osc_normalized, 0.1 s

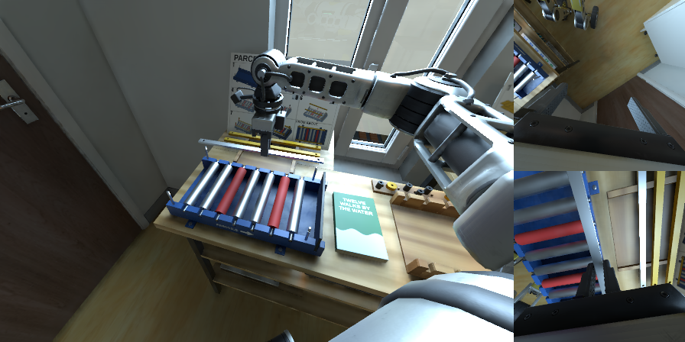R 504 -223 124, 0 0 -100, 79 -62 0, 15. L 360 329 341, 0 0 -100, 0 100 0, 110. Base. Head -23 44. Camera 116 -32 450, 67 -28 -69, -39 -92 0

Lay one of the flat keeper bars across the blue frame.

[-0.005, 0.004, -0.008, 0.000, 0.000, 0.000, 1.00, 0.000, 0.000, 0.000, 0.000, 0.000, 0.000, -1.00, 0.000, 0.000, 0.000, 0.000, 0.000]
